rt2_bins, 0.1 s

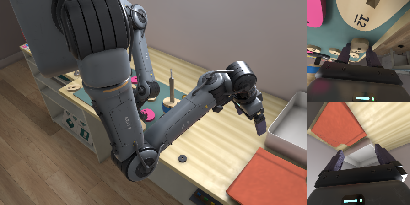R 469 -215 287, 34 0 -94, 0 100 0, 94. L 135 286 29, -27 55 -79, -90 -44 0, 48. Base. Camera -22 -716 948, 24 72 -65, 93 -37 -7

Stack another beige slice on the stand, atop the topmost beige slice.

0 128 128 128 128 128 128 0 128 128 134 128 128 128 152 128 128 128
